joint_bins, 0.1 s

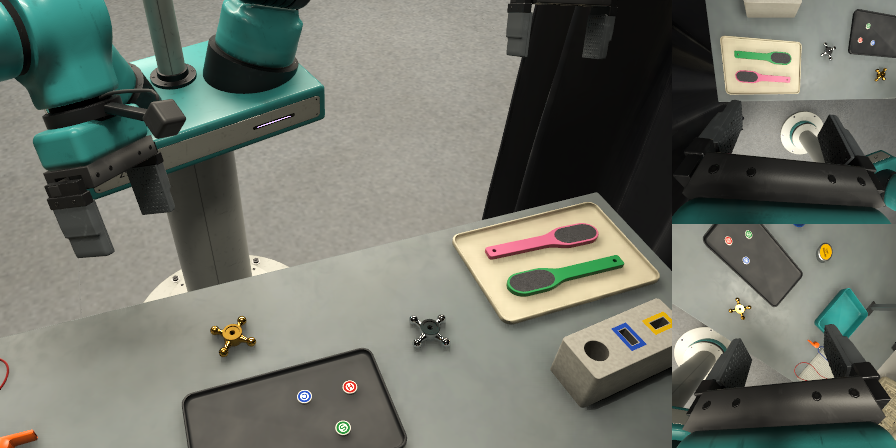R joints 1 17 110 142 -30 -17, 575 -237 255, 45 -1 -89, 59 -75 31, 90. L joints -2 15 106 -6 37 161, 595 312 292, 36 -26 -89, -38 -92 11, 94. Camera 1054 -290 681, -61 37 -70, 52 85 0

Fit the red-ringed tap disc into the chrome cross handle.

125 135 123 131 125 133 225 128 128 128 128 128 128 255
